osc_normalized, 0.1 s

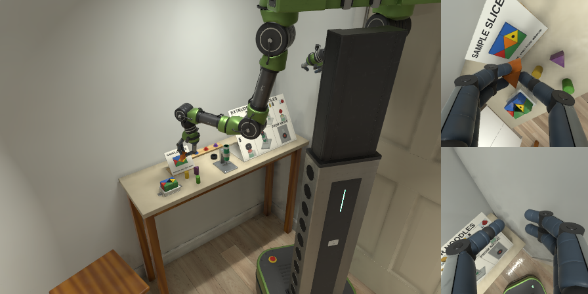R 521 -158 1282, 72 -26 -64, -34 -94 0, 28, tips 0 -23 145, 12 22 147, -12 22 147. L 355 579 957, 24 32 -91, -51 -76 -40, 10, tips 0 14 146, 12 -12 146, -12 -14 147. Base. Camera -1003 625 1791, 84 -15 -51, -19 -98 -3

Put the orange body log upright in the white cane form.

[0.000, 0.000, 0.000, 0.000, 0.000, 0.000, 0.55, 0.000, 0.000, 0.000, 0.000, 0.000, 0.000, 0.000, 0.000, 0.000, -0.076, 0.057, 0.000, -0.064, -0.021, 0.227, 1.00, 0.000, 0.000, 0.000, 0.000, 0.000, 0.000, 0.000, 0.000, 0.000, 0.000, 0.000, 0.000]
